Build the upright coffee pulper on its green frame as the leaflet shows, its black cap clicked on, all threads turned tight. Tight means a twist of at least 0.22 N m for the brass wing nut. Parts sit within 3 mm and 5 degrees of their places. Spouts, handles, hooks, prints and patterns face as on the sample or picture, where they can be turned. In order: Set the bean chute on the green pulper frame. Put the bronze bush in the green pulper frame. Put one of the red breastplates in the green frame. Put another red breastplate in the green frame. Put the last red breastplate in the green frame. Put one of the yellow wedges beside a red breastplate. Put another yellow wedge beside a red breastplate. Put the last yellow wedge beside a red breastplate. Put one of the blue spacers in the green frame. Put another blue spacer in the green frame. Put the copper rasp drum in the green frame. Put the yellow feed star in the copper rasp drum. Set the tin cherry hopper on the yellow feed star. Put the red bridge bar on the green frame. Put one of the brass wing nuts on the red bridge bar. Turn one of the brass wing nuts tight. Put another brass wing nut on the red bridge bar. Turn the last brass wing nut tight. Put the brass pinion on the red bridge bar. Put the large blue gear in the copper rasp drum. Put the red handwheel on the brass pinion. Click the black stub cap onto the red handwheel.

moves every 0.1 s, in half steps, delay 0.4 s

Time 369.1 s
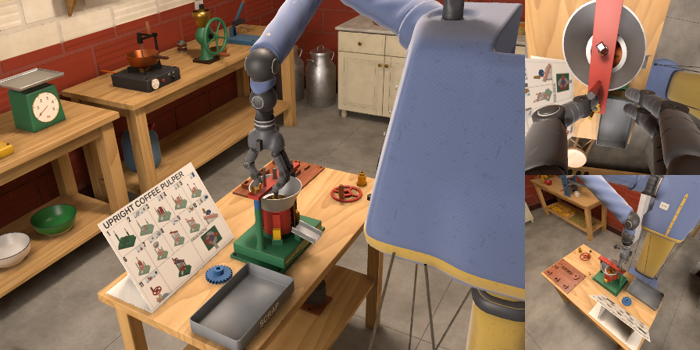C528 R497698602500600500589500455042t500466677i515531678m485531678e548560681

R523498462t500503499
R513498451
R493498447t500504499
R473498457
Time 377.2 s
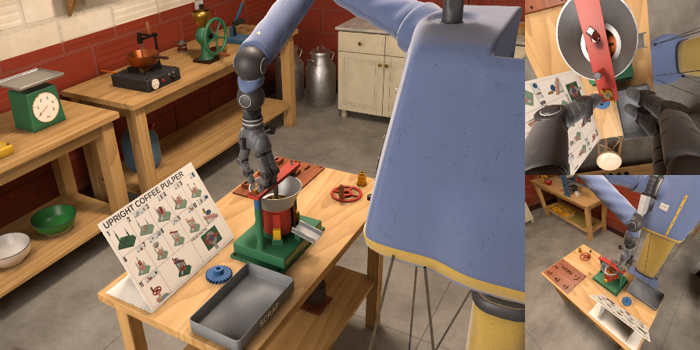C528 R488695599500600500567500426039t500469676i515531678m485531678e543560677

R481458583t500508497i500493498m500493498
R478488600502500501500t500501500i500497500m500498500
R476510608t500507498i500495498m500494498
R481518607t500512496i500490497m500490497e547520532
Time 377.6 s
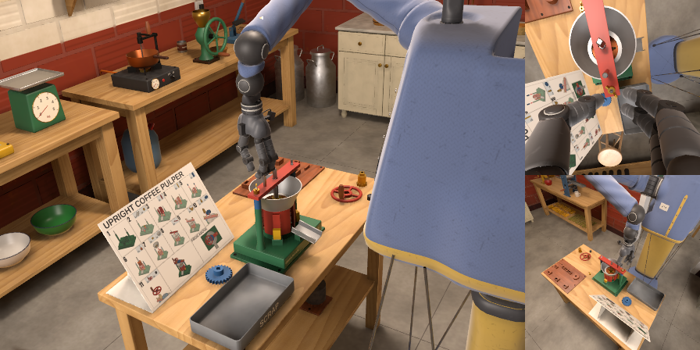C528 R488683602500600500567500426027t500475676i515525678m485525678e548554679

R495522605t500498501i500501501m500501501e550520531
R509522604504502502500e557524534
R528522600e567526536
R544524598e576524536
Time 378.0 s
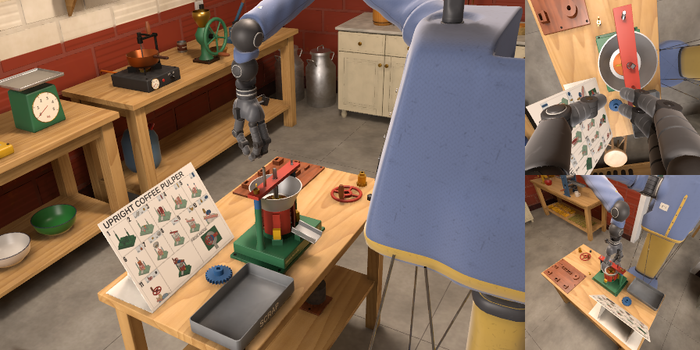C528 R484681621500600500567500426020t500479675i515521677m485521677e561553685

R557524589m500501500
R567524582
R569536572
R566552560e576554531
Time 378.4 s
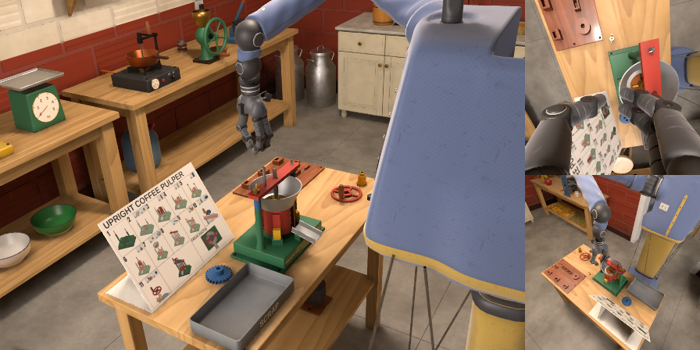C528 R487687646499600500566501425022t500477676i515521678m485522678e573557692

R554568546504502502500e560574528
R543582536
R534592528
R528600521
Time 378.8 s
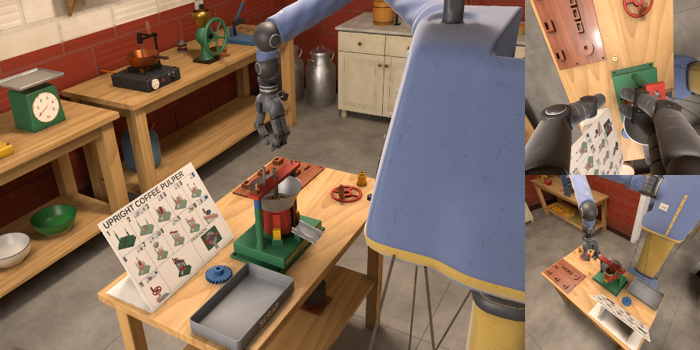C528 R501694663499600500566501425023t500477676i515522678m485522678e592563699

R520604515e499554508
R515606511502500501500e485550504
R512608507e483556503
R509606504e479560502
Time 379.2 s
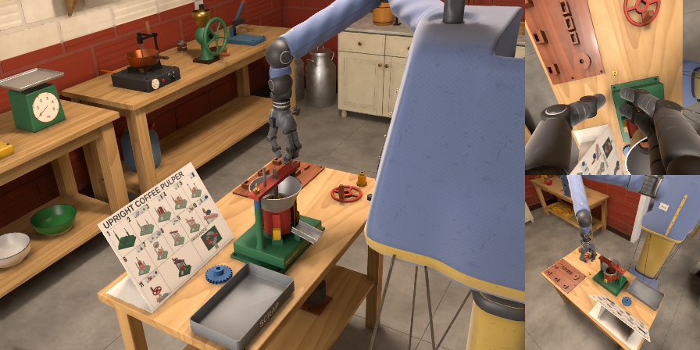C528 R508710670499600502566502425023t500477676i515522678m485522678e601577703

R506594501e492572503
R503578499e508582506
R503560497501502503500e518580504
R502540496e511556500
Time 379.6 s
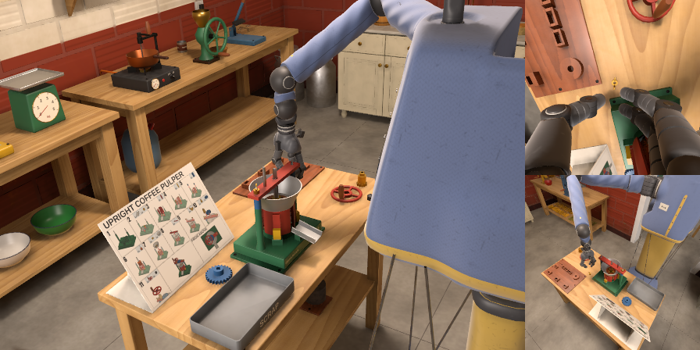C528 R512736673499600502566502425023t500477676i515522678m485522678e598588704

R501522498
R499510497
hold
hold
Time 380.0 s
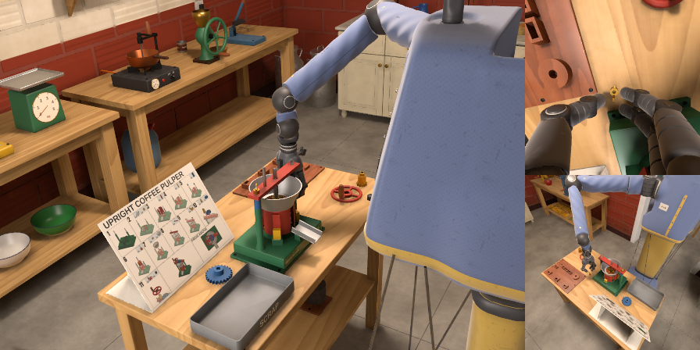C528 R513752674499600502565503424023t500477676i515522678m485522678e597603705

hold
hold
R500510496
R499524493502498501500
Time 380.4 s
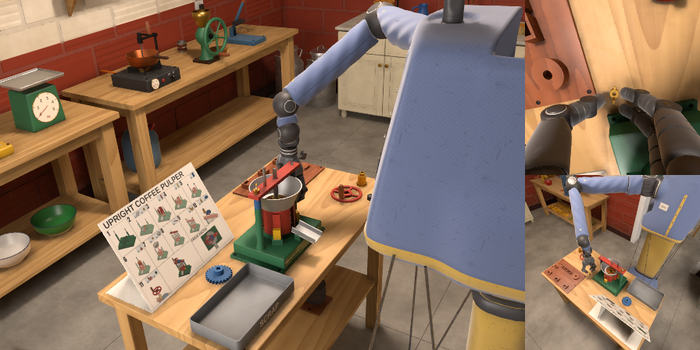C528 R513754674498600502565503424023t500477676i515522678m485522678e597606705

R499532493
R500532496t500504500i500495500m500496500
R501526498m500495500
R501520498t500504500i500495500m500495500
R502512496t500504500i500494500m500495500
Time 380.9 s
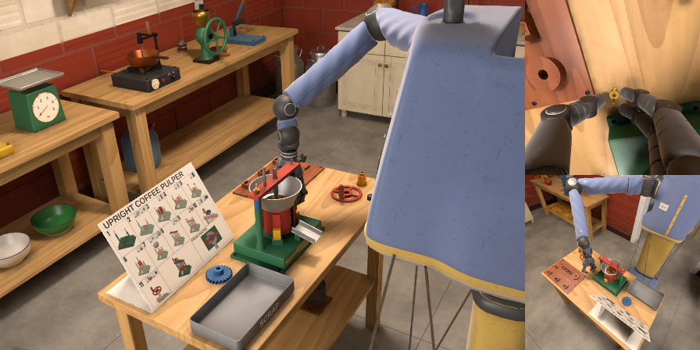C528 R512758673498600503566504425023t500477676i515522678m485522678e596608704

R502506496t500504500i500495500m500495500
Rt500504500i500495500m500496500
Rt500499500i500501500m500495500
Rt500502499i500499499m500499499
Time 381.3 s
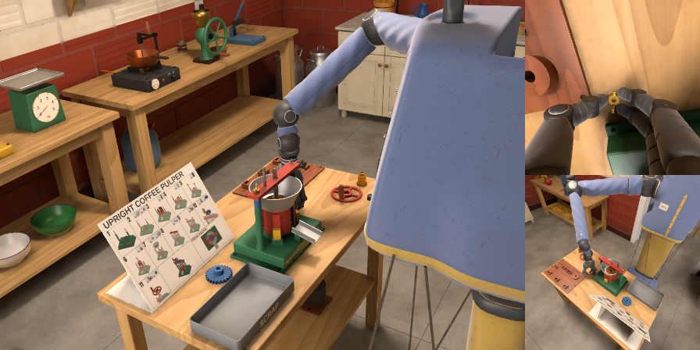C528 R512764673498600503566504425014t500481676i515517678m485517678e595612704

Rt500505498i500496499m500497499
Rt500509497i500493498m500496498
Rt500509497m500495499
Ri500493498m500494498
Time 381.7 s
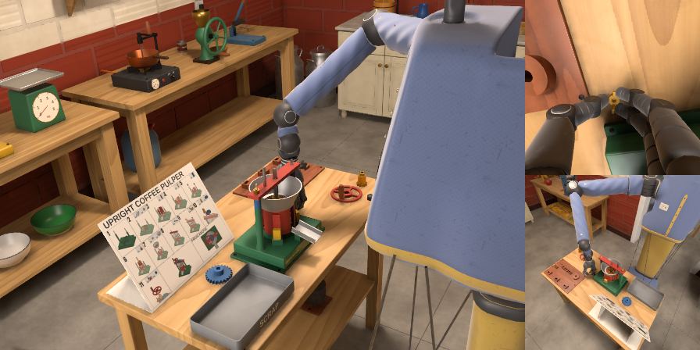C528 R513764673498600503566503425010t500482677i515515678m485514678e595612704

R498498499
R498494499
R500486500
R501480498e505488502
